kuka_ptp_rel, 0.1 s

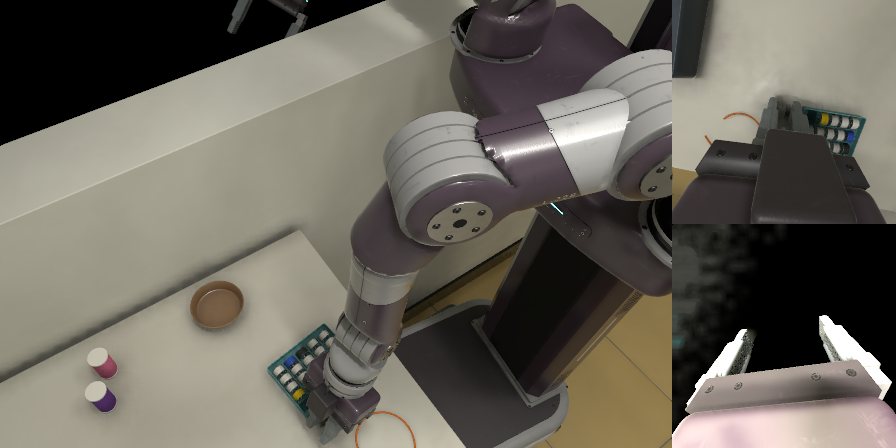R joints 76 58 5 96 64 49 1, 306 -543 213, 64 23 -73, 62 -71 32, 94. L joints -17 66 25 86 38 -18 -6, 469 112 33, 32 9 -94, 27 -96 0, 20. Torso joints 863. Camera 563 338 856, -26 -54 -80, -90 43 1

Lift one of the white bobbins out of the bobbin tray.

L: GRIP(26.0)
